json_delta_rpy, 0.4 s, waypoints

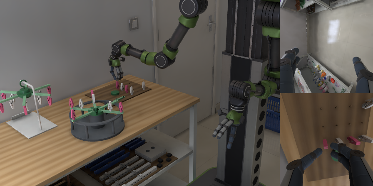R 181 -788 89, 1 10 -99, 1 99 10, 19, tips 0 -19 145, 12 18 147, -12 17 147. L 431 220 124, 71 1 -71, -71 0 -71, 126, tips 0 75 145, 12 -74 147, -12 -74 147. Base. Camera 1574 922 955, -62 -67 -41, -71 70 -5

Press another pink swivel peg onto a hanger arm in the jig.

{"right": {"position": {"x": 1.7, "y": 1.7, "z": -22.2}, "rotation": {"roll": 0.0, "pitch": 0.8, "yaw": 0.0}, "thumb": {"thumb_x": 0.0, "thumb_y": 0.7, "thumb_z": -0.1}, "index": {"index_x": 0.0, "index_y": -0.1, "index_z": -0.1}, "middle": {"middle_x": 0.0, "middle_y": 0.3, "middle_z": -0.1}}, "left": {"position": {"x": -0.1, "y": -0.2, "z": 0.2}}, "base": {"forward": -0.1, "left": 0.0, "turn_left": 0.0}}
